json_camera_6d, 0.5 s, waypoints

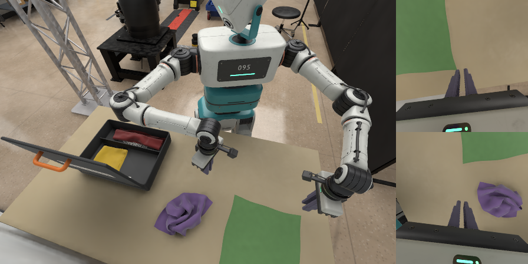R 38 153 723, 2 61 79, -59 65 -48, 10. L 413 279 672, 2 60 80, 29 -77 57, 13. Base. Camera 780, -2 -61 -79
{"right": {"position": [0.038, 0.153, 0.723], "rotation": [0.807, 0.457, -0.374, -0.590, 0.650, -0.478], "gripper": 0.010}, "left": {"position": [0.413, 0.279, 0.672], "rotation": [-0.956, -0.221, 0.195, 0.294, -0.767, 0.571], "gripper": 0.013}, "base": [0.000, 0.000, 0.000]}

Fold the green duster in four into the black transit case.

{"right": {"position": [0.160, 0.246, 0.721], "rotation": [0.927, 0.282, -0.249, -0.375, 0.741, -0.557], "gripper": 0.000}, "left": {"position": [0.384, 0.314, 0.676], "rotation": [-0.949, -0.236, 0.209, 0.314, -0.761, 0.567], "gripper": 0.000}, "base": [0.000, 0.000, 0.000]}
